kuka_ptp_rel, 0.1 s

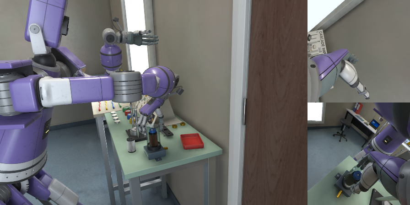R joints 114 -7 -97 56 114 -112 -140, 441 58 114, 0 0 -100, -90 -44 0, 62, tips 16 7 124, 24 85 125, 6 85 125, -10 43 57. L joints 68 48 23 132 35 -98 123, 483 401 498, 94 -33 3, -32 -90 28, 96, tips 15 12 123, 21 -106 124, 4 -106 125, -13 -107 122. Torso joints 421. Base. Camera 442 -757 473, 1 96 -28, 100 -4 -8

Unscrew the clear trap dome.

R: PTP_REL {A1 -0.99, A2 3.47, A3 2.07, A4 2.74, A5 1.63, A6 4.48, A7 9.90}
R: GRIP(62.9)
R: SET_index({index_x 0.0, index_y -1.9, index_z 0.1})
R: SET_middle({middle_x 0.0, middle_y -1.9, middle_z 0.0})
R: SET_ring({ring_x 0.0, ring_y -0.5, ring_z 1.1})
